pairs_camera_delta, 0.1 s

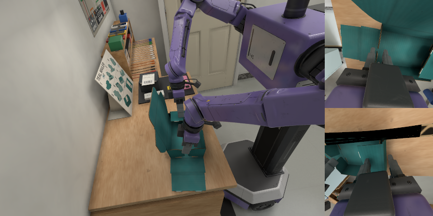R 87 17 810, 15 88 46, 1 -46 89, 53. L 91 155 664, -8 74 67, 7 -67 74, 24. Base. Camera 642, -15 -73 -67

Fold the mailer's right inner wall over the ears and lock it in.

R: position x=+0 y=+1 z=+1 rotation rx=+0.1 ry=+0.0 rz=+0.0 grip=-1 | L: position x=+1 y=-10 z=-20 rotation rx=+0.3 ry=+9.3 rz=+5.3 grip=+2 | base forward=+0 left=+0 turn_left=+0.0
